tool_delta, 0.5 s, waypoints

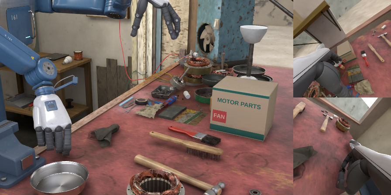R -274 565 1017, 1 100 0, 44 -1 -90, 8, tips 24 44 154, 25 86 156, 9 62 104, -14 57 92, -30 56 83. L 29 229 1369, 0 100 0, -96 0 28, 136, tips 21 15 175, 30 -149 177, 6 -149 178, -18 -150 173, -40 -147 146. Camera 1452, 0 34 94, 100 0 0

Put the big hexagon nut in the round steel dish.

R492542436500500490492t500503499i501497499m500500491r500501492l500502493 L500500500500500500500
